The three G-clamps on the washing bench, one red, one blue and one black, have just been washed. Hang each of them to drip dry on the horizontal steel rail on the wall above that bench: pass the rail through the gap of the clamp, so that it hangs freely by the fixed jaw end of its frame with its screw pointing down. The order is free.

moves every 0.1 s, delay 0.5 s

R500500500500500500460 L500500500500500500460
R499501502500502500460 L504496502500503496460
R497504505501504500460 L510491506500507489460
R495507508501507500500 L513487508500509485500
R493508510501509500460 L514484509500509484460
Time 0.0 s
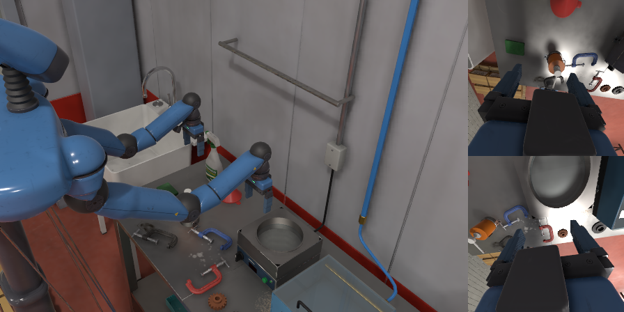C535 R526779567500600500561500420094e464742521 L460776653500600500560500420094e399741607

R491509511501511501473 L515480510501509483467
R490510512501513502500 L515477509501509483500
R488510513500514502500 L514476507500510484500
R487510513500516502500 L514475505500510484500
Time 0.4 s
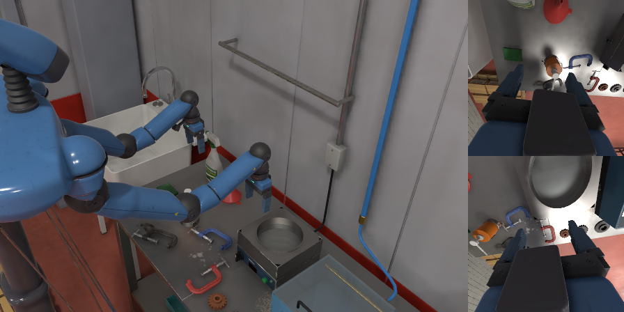C535 R525781569500600501555501417073e464742521 L464773655514599499553492415073e397742608

R486511514501517502500 L513474504501509484500
R484511515501517502500 L512473503501509484500
R483511515500517502500 L510472502501509484500
R483512516500518502500 L509472499500509483500
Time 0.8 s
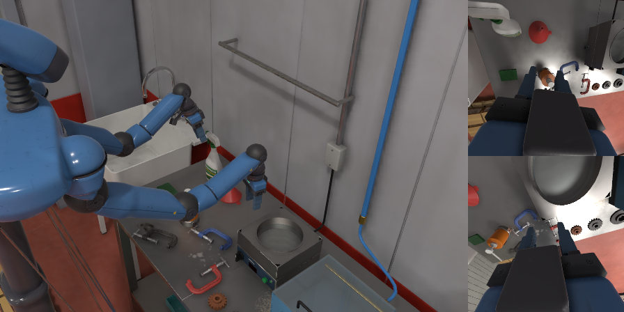C535 R520785575498600502538502408046e462742523 L471763659538593496536481409040e395741612

R482512516501518503500 L508471497500510483500
R482511516501518503500 L507471497501510484500
R482511516500518503500 L506470495501509484500
R482511516500518503500 L504469493500509484500
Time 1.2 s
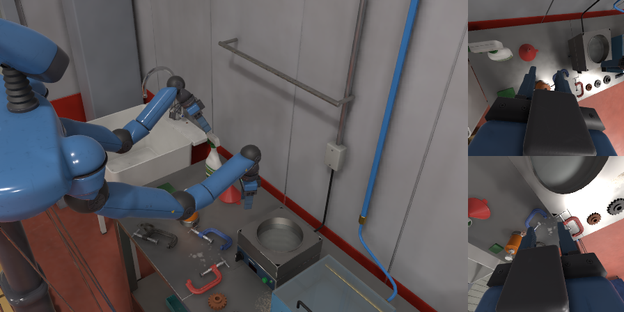C535 R513790582495600503512504401046e458743526 L476752661558581490517476405040e392740615

R483511516501518502500 L502469491500510484500
R483511514501517502500 L501470490501510484500
R483510514500517503500 L500470489501509483500
R484509514500517503500 L499470487500509483500
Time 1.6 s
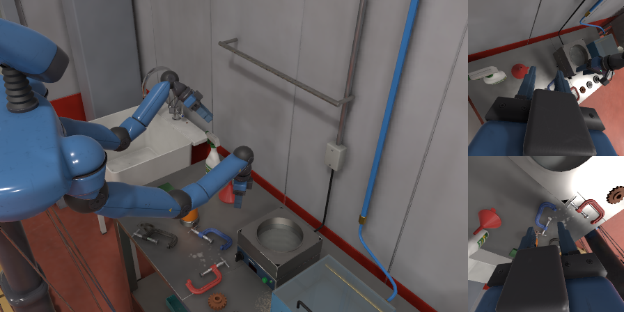C535 R506795588493600505487504401046e456744528 L479740660573566482499475403040e390740617

R485508513501515502500 L498471485500509484500
R486508512501514502500 L497473484501509484500
R487507510500513502500 L497475483501509484500
R488506509500512502500 L496476482500510484500
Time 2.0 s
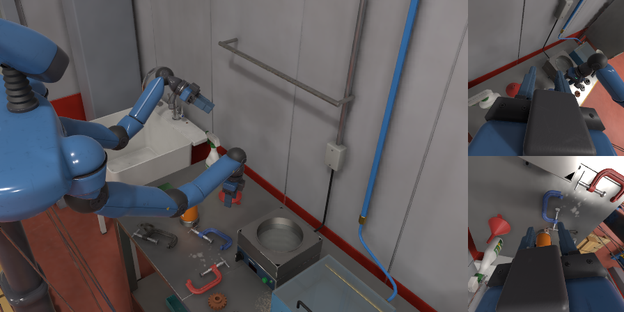C535 R498801596490599508457503410046e452745530 L480725655584544470477479405040e387740620

R491505508500510502500 L495478482500510484500
R493504506500507502500 L495481483501509483500
R495502504501504501500 L496488488501506488500
L498495495500503495500
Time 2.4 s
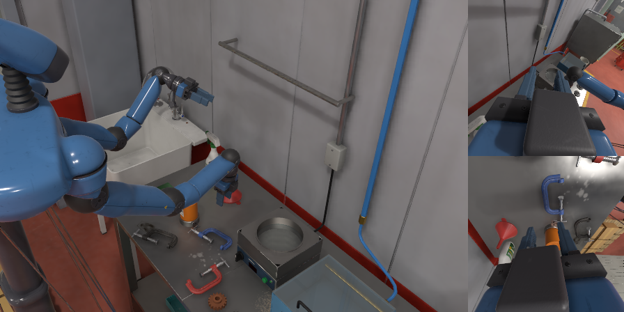C535 R492804601489599510440502420046e450745532 L479714649588525459461487409040e386741620

hold
R500500499
hold
R500502500 L500502500
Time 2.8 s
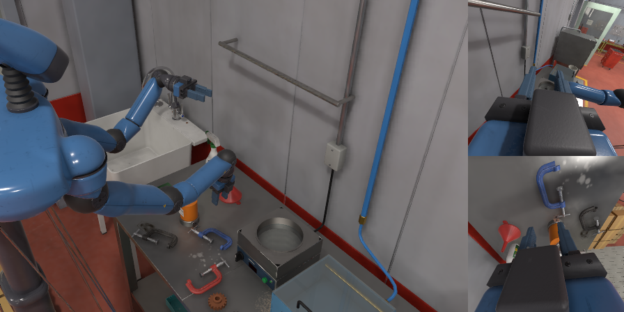C535 R488806604488598512429500429046e448745533 L477705641585504447447500415040e385744618

R500507500e500506501 L500507500e500508500
R500513500e500514500 L500513499e500515500
R500518500e500519500 L500519500e500520500
R500523500e500520500 L500523500e499522499
R500525500e500520500 L500525500e499523499
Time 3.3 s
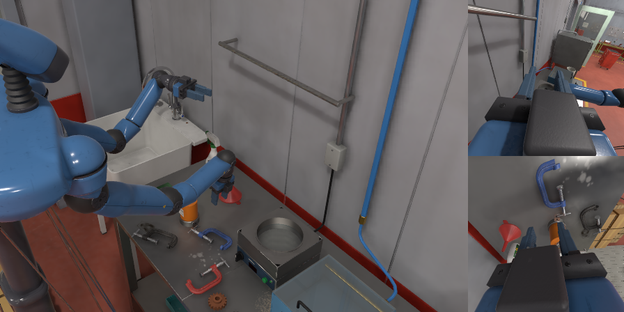C535 R488806604488598513429500429046e448745533 L477704641584503446446500416040e385744619

R500523500e500520500 L500523500e499522499
R500520499e500520500 L499520500e500521500
R499519499e500520500 L499519499e500520500
R499517500e500519500 L500517499e500519500
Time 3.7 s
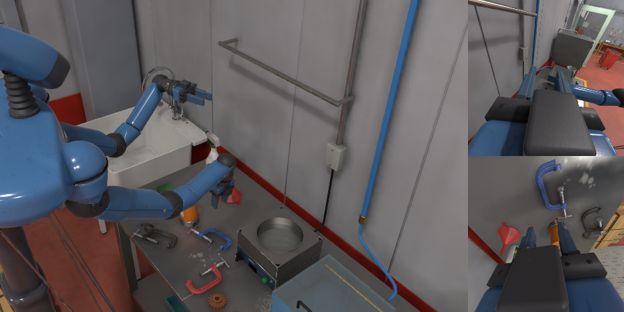C535 R488814604488598513429500429046e448753533 L477712641584503446446500416040e385752618

R500517500e500519501 L500517500e500519500
R500520500e500519500 L500519500e500520500
R500520500e500520500 L500519500e500520500
R500519500e500520500 L500520500e500521500
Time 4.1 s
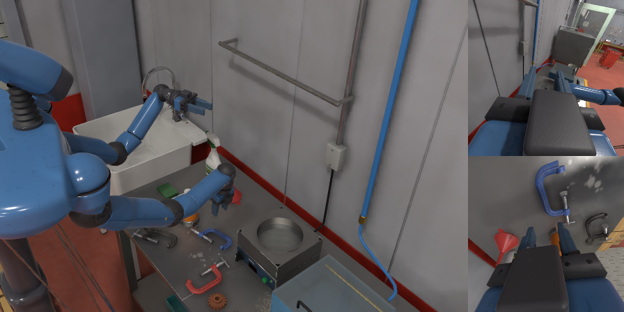C535 R488824604488598513429500429046e448762533 L477722641584503446446500416040e385761618

R500519499e500520500 L499520500e500521500
R500519499e500520500 L499519499e500520500
R500515500e500520500 L500514499e501518501
R500508500e500516500 L500508500e502513502
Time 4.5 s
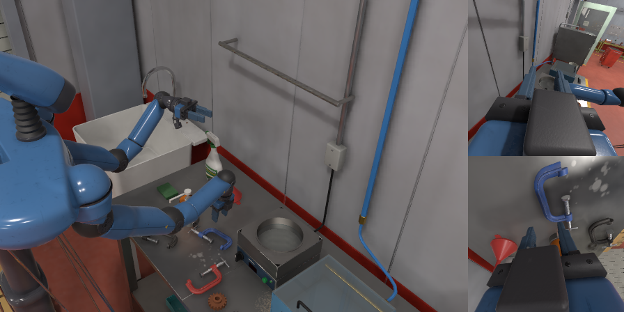C535 R488833604488598513429500429046e448771533 L477731641584503446446500416040e385770618

hold
hold
R499500499
hold
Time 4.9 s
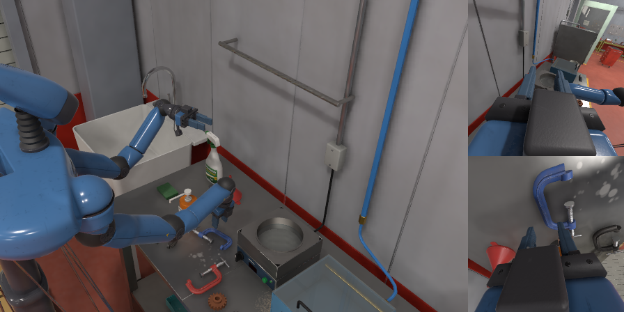C535 R488841604488598513429500429046e448780533 L477740641584503446446500416040e385779618

hold
R498506501
R497512501
R497516501
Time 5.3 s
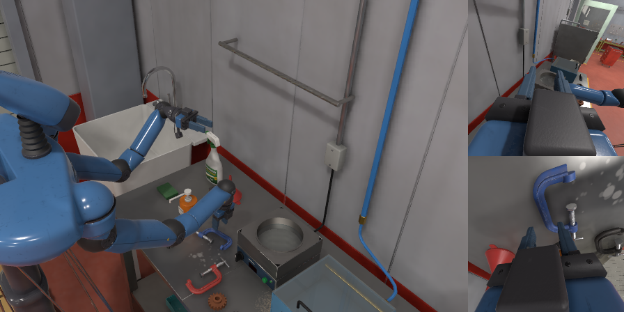C535 R488842604488598513429500429046e448782533 L477740641584503446446500416040e385780619

R497517501499500500500 L500500499
R498517500
R499516500
R500513500
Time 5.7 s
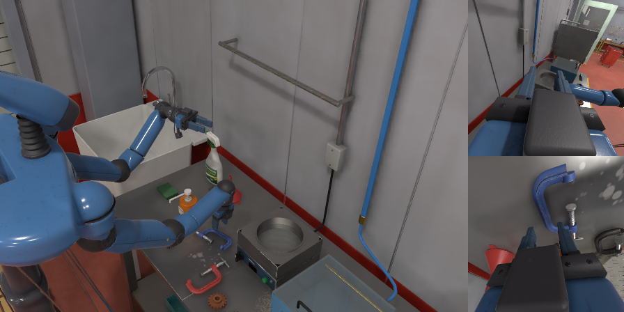C535 R488843604488598513429500429046e448782533 L477741641584503446446500416040e385780619

R500509500
R500506500
R500503500
R500501500
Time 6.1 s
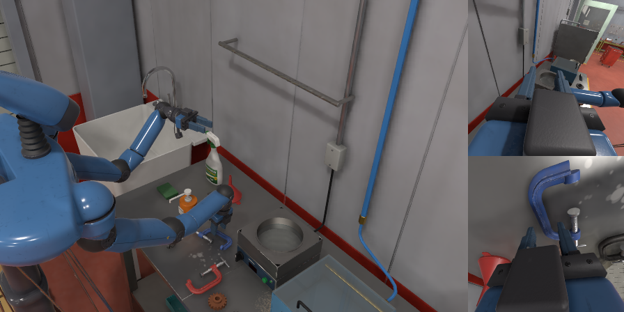C535 R487852605487599511429499429046e448780534 L477741641584503446446500416040e385780619

R500501499500500500460
R500501499500500500460
R500501500500501500460
R500501499500501500460
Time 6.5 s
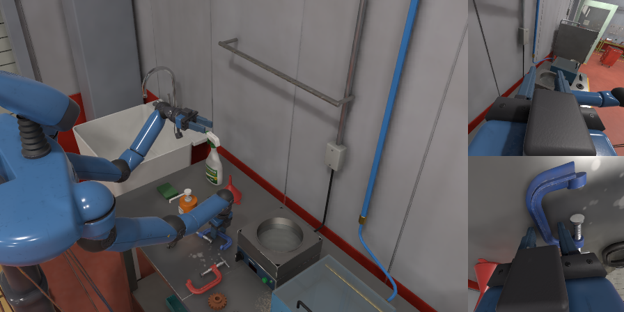C535 R487856605487599512429499429046e449779535 L477741641584503446446500416040e385780619

hold
hold
hold
hold
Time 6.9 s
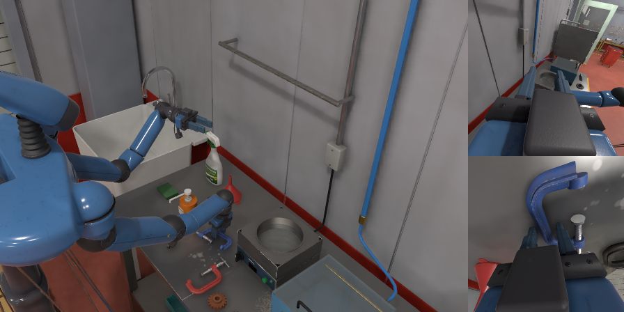C535 R487856605488599512429500430026e448779535 L477741641584503446446500416040e385780619

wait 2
R499498499 L500497500
R499492499e500491500 L500491500e500492500
R500483500e501479502 L499483499e499484499
R500474501e501476501 L498477499e500479500
R499469499e499482499 L498474499e501478501
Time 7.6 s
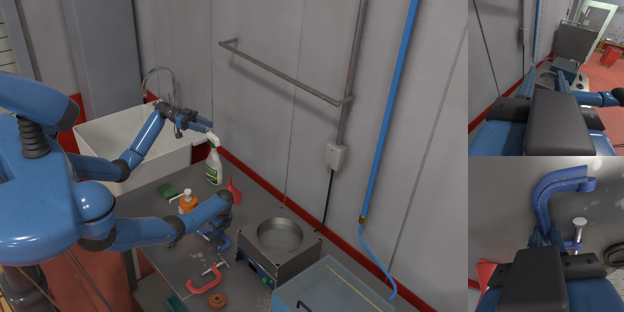C535 R487856605488599512429500430021e448779535 L477741641584503446446500416040e385780619

R499472499e499482499 L499475499e501479501
R500478500e501479501 L500480499e500481499
R500481500e501479501 L500482499e499482499
R500482500e501478501 L500484500e499483499
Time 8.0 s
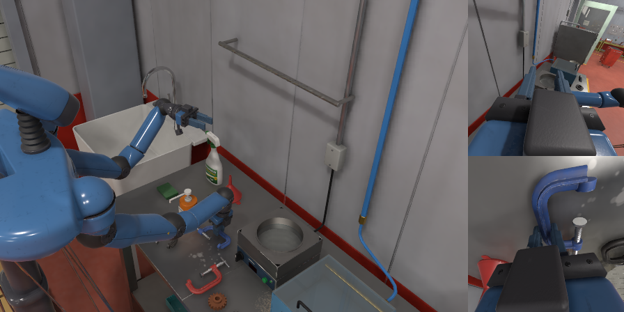C535 R487850605488599512429500430021e448774535 L477734641584503446446500416040e385774619

R499488499e502480502 L499490500e498487498
hold
R499498499
hold
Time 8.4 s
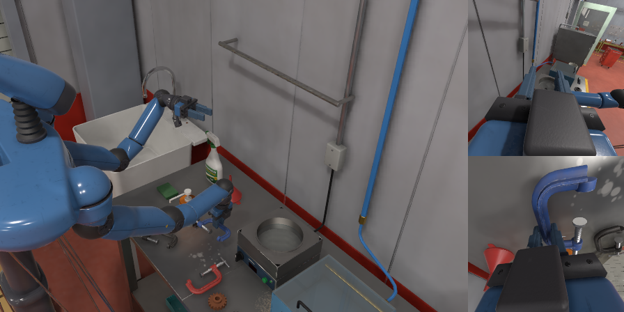C535 R487841605488599512429500430021e448768534 L477725641584503446446500416040e385766619

hold
hold
R506495503501494495500
R512491506502489489500
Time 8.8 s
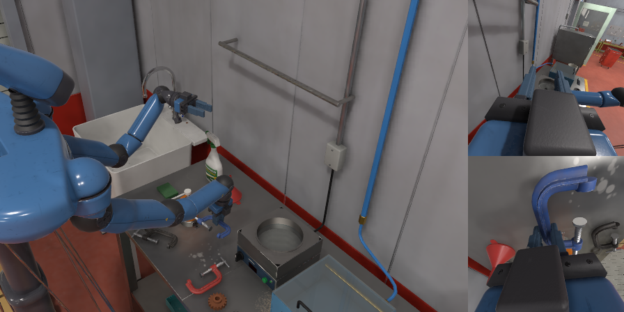C535 R487838605488599512429500430021e448761535 L477722641584503446446500416040e385761618

R514487508503488487500
R514484510504489486500 L499499499
R515480512504489486500
R514477512503489487500
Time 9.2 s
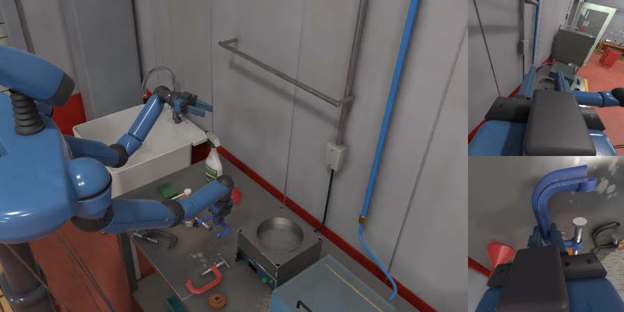C535 R488837606491599513431503427021e448761535 L477722641584503446446500416040e385761619

R513473512504489487500
R512471513505489486500
R511470513504489486500
R510467512504489486500
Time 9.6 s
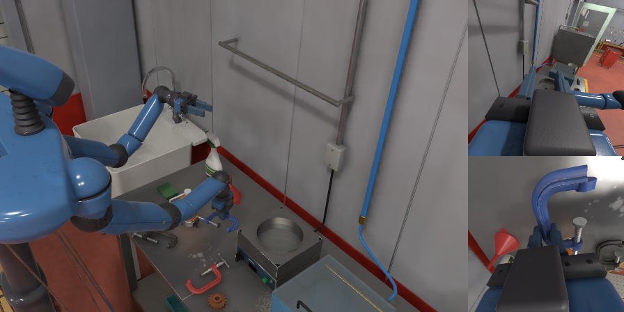C535 R495831610510598518448520417021e445764534 L477722641584503446446500416040e385761619

R508465512504489486500
R506465511504489486500
R504464511504489486500 L499498499
R501463511504489486500
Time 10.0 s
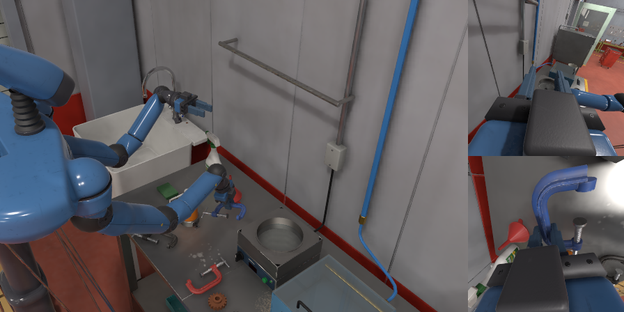C535 R501819616526593527469535411021e442767533 L477722641584503446446500416040e385761619

R500462510504489486500
R498461510504489486500
R496461509504490486500
R494461509504490485500
